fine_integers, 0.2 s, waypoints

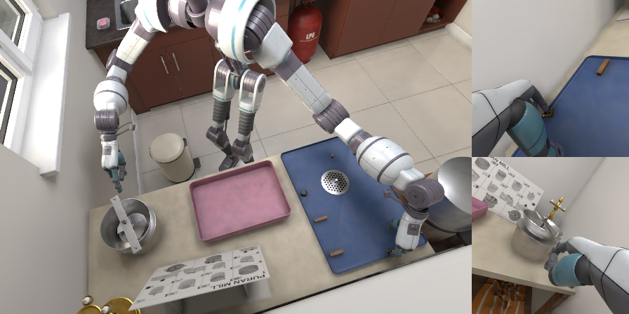R 656 -119 101, 22 14 -97, 83 50 26, 0, tips 45 96 117, 40 136 150, 8 50 80. L 281 956 36, -7 -2 -100, -90 -42 7, 52, tips 21 -10 153, 20 -111 154, 8 -54 93. Base. Camera 752 675 1113, -37 -35 -86, -56 83 -9
65576,-11870,10121,14702,26145,3453,0,4475,9607,11737,4017,13636,14953,777,5009,8043,28050,95584,3613,26012,-16557,-691,5174,2127,-1034,15333,2001,-11082,15424,848,-5415,9253,0,0,0

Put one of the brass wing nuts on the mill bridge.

65573,-11823,10193,14697,26135,3443,0,4476,9592,11750,4033,13567,14911,778,5010,8032,26292,94714,3016,25832,-16448,-812,3532,2186,-1073,15332,2301,-9482,15423,849,-5456,9228,6,-10,2
